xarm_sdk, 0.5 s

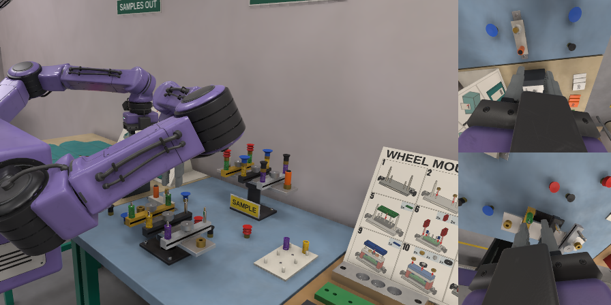R 449 -65 149, 0 1 -100, 55 -84 -1, 25. L 492 147 171, 0 -1 -100, -96 27 0, 38. Base. Camera -80 -779 477, 69 67 -27, 70 -71 4
right.set_servo_cartesian([448.5, -65.2, 149.0, -179.6, -0.3, 33.0])
right.set_gripper_position(226)
left.set_servo_cartesian([492.5, 147.2, 171.4, -179.9, -0.3, -105.5])
left.set_gripper_position(344)
base.move(0.0, 0.0, 0.0)

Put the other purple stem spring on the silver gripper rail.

right.set_servo_cartesian([507.7, -165.8, 159.1, -179.6, -0.1, 33.1])
left.set_servo_cartesian([492.6, 146.5, 171.5, -179.9, -0.3, -105.5])
base.move(0.2, 0.0, 0.0)
